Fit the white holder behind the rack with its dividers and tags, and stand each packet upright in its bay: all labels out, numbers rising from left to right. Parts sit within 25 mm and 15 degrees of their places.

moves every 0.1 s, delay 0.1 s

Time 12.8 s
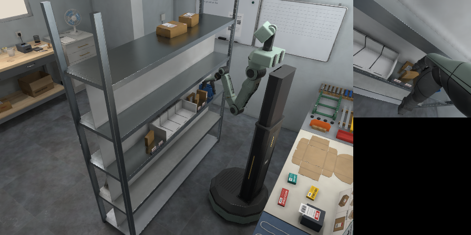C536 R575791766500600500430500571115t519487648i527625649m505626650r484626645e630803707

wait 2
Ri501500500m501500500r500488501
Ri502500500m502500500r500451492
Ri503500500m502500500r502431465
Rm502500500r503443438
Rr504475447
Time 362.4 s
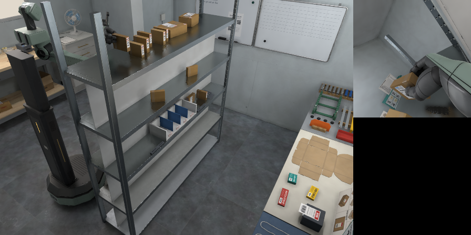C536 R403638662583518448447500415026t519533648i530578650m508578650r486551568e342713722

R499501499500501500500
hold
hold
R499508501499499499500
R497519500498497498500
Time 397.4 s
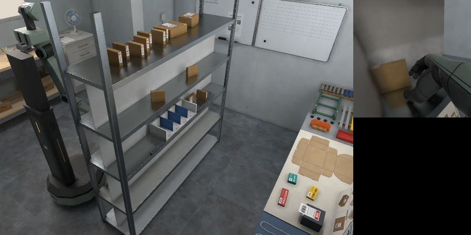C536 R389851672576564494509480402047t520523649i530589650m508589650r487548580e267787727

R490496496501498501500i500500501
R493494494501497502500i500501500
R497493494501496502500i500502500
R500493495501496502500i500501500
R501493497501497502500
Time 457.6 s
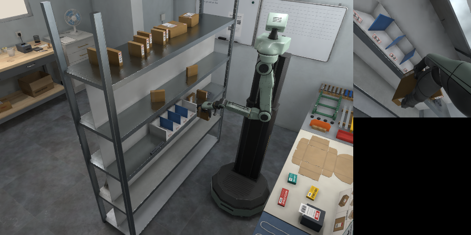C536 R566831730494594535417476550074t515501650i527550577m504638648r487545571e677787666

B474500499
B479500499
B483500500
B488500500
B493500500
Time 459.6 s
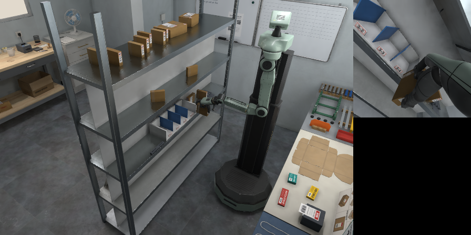C536 R565831747494594535416477549074t515501650i527550577m504638648r487545571e675789683

R474499518498501499500
R471500520
R470499521
R471498520
R471498520
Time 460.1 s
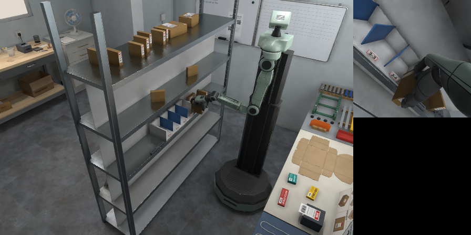C536 R551832756496595532416480550074t515501650i527550577m504638648r487545571e659789690

R470499520
R470500520
R471500520
R478503515
R486507509
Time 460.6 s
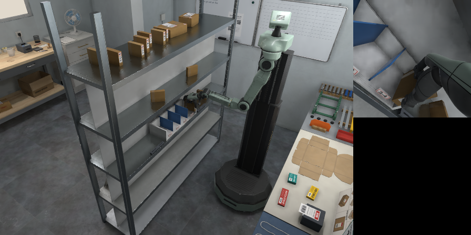C536 R534832768497595532416480550074t515501650i527550577m504638648r487545571e641786699

R494514504
R499518501
R501517499
R500512499
R500506500
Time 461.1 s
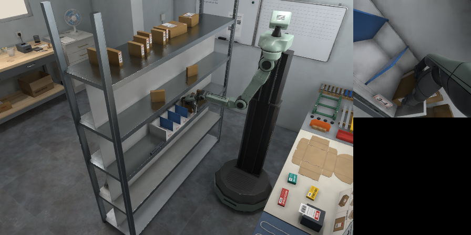C536 R531839770496594533416479550074t515501650i527550577m504638648r487545571e637784701

hold
hold
hold
Rt506492499m500506498
Rt506491499m500507498
Rt506491499m500507498
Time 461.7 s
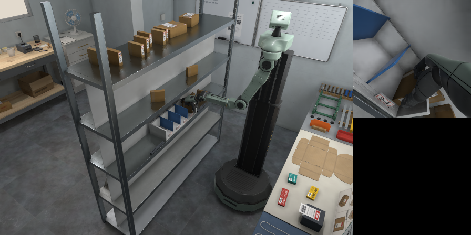C536 R531841770496594533416479550078t518498650i527550577m504641647r487545571e637784701

Rt503491498
Rt500492498m501501501
Rt499495498m502500501
Rm502499501
Rt499500500
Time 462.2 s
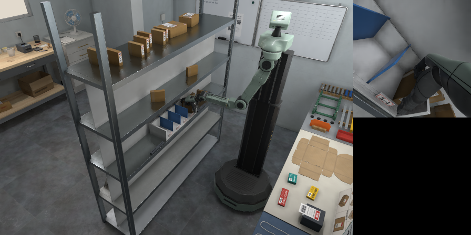C536 R531841770496594533416479550092t521486647i527550577m505644647r487545571e637784701

Rt500501501
Rm499500500
Rt500501500
Rt500499500
R500498500t499497499m500501500
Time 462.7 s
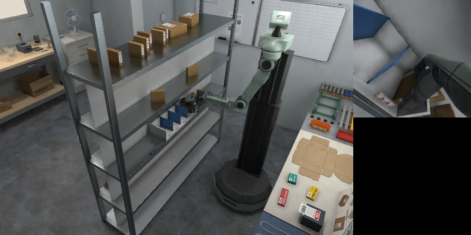C536 R531841770496594533416479550091t521487648i527550577m505644647r487545571e637784701

R500489499t499497499
R501479499t499498499m500501499
R507478496m500502499
R516482491499500499500t500499500m500501500
R526486485
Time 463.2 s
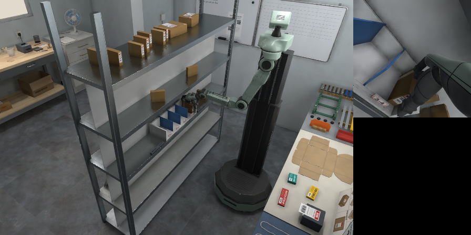C536 R533833769496594533416479550095t520484646i527550577m505645646r487545571e639785700

R532486480499499500500t500499500
R533481471497497500500m500499500
R529474464494495500500
R518469458493493501500
R508466454492493501500
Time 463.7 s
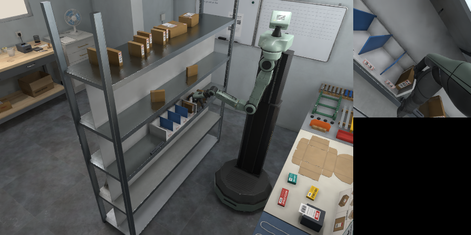C536 R548821753493596527413481546096t520483646i527550577m505645647r487545571e655789692

R502463453492493500500
R499463452492492500500
R499463452491491500500
R500463452491491500500
R501462452491491501500
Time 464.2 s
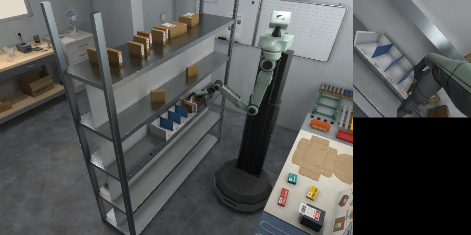C536 R549801727488599512408485535096t520482646i527550577m505645647r487545571e658789689

R500462452491490501500
R495461454491488501500
R490461457490487501500
R481460461490487501500
R472459467490487501500
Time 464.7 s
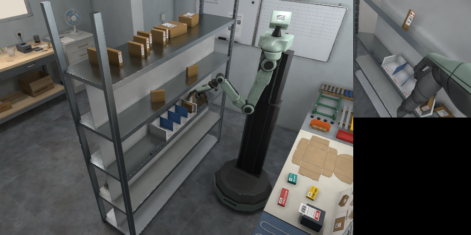C536 R546780701485599494402486517096t520482646i527550577m505645647r487545571e648788690

R462461476491487502500
R453464484492488502500
R447468492493489501500
R444471499494491502500
R443474503495493502500
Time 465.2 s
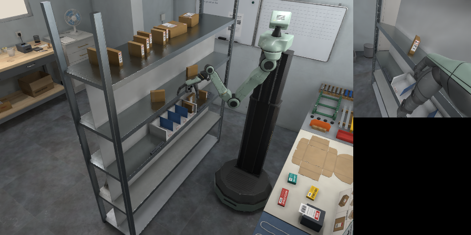C536 R523760690486596477401485497096t520482646i527550577m505645647r487545571e618777696

R442477505496493502500
R443479506496494502500
R445481506496495502500
R449483505497495502500
R453486504497496502500
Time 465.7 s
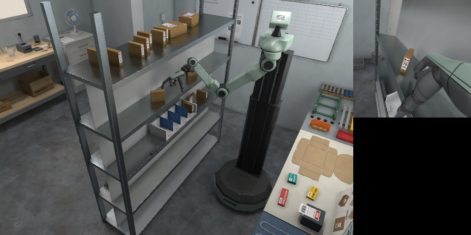C536 R492749692489594468403483485096t520482646i527550577m505645647r487545571e594758703

R456488503497497503500
R460490500497496503500
R463491496498496502500
R468494492498496502500
R478498487498497502500
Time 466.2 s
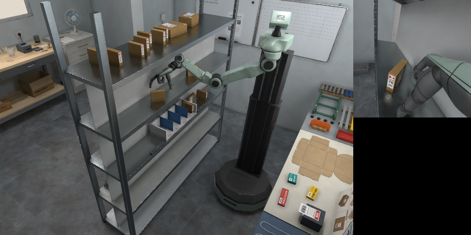C536 R470743691491592463405481477096t520482646i527550577m505645647r487545571e580737707

R489501486498498502500
R496501492
hold
R500500501
hold
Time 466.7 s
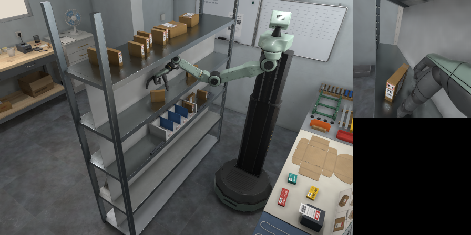C536 R466744687490591460406479474096t520482646i527550577m505645647r487545571e576731705

Rt499507502m500496501
hold
Rt499507502
Rt500505501
Rt500504500
Rt501504500
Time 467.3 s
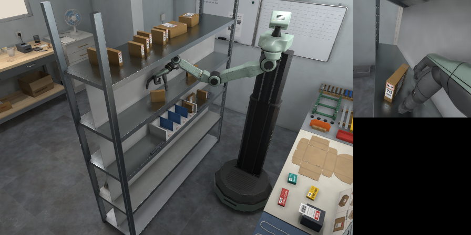C536 R466744687490591460406479474086t519491648i527550577m505641648r487545571e576731705

Rt501505500
hold
hold
hold
R502501492500499500500
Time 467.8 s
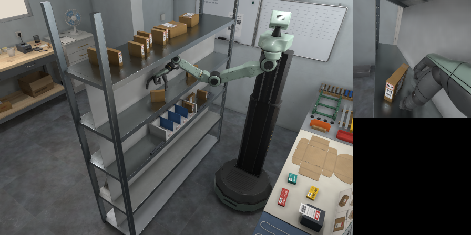C536 R466744687490591460406479474079t520498648i527550577m505641648r487545571e576731705

R504503483
R506505478500499500500
R507505477500499500500
R508504480
R508503485
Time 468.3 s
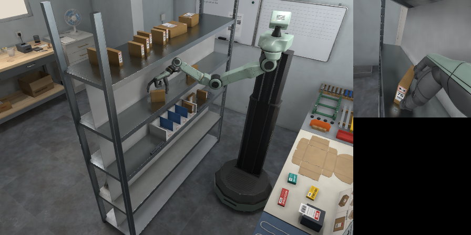C536 R468746678491591460406479473079t520498648i527550577m505641648r487545571e578736701

R505502492
hold
R500500500
hold
Rt500511500m500493502
Rt497516501
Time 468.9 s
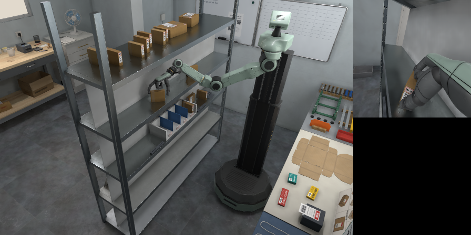C536 R470746675491591460406479473079t520498648i527550577m505641648r487545571e579739699

Rt494514501m500494502
Rt496514501m500495501
Rt494515500m500494502
Rt492515500m501493502
Rt492515499
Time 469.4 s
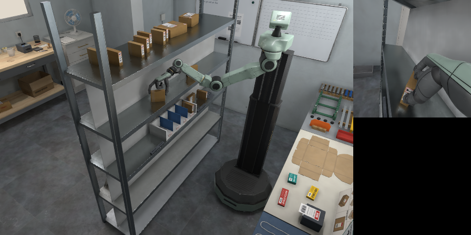C536 R470746675491591460406479473063t515512650i527550577m505637649r487545571e579739699

Rt493515499m501492502
Rt496514499
Rt499513500
hold
hold
hold
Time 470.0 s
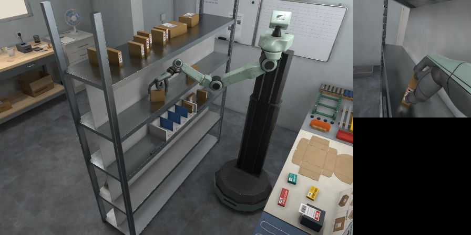C536 R470746675491591460406479473062t511514650i527550577m505640648r487545571e579738699

R502494498
R507488495
R516488488
R526491483
R531492479
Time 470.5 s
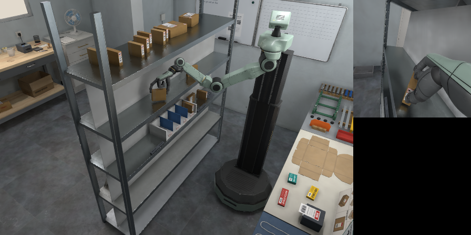C536 R475742671491591460406479473062t510514650i527550577m505640648r487545571e580741698

R532493479
R536496483499502499500
R542499489499505499500
R548507503499507499500
R551514517498508499500
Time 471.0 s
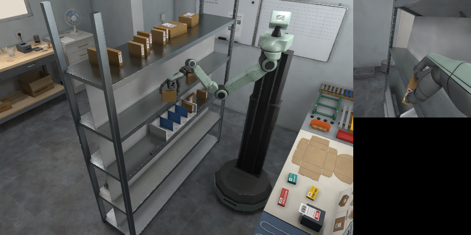C536 R495740663488591460405478479062t510514650i527550577m505640648r487545571e590754692

R548522527498509499500
R544528532499510499500
R540534534500510499500
R536537533500510499500
R534539531500511499500
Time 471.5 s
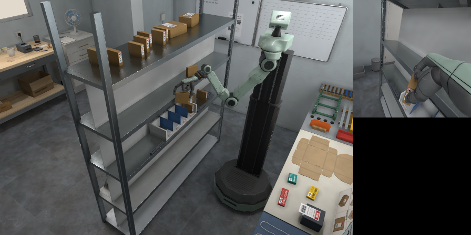C536 R519755679480590462403477498062t510514650i527550577m505640648r487545571e613774695

R534540531500511499500
R533542532500511499500
R532542532500511499500
R531543531501510499500
R530544530501510500500
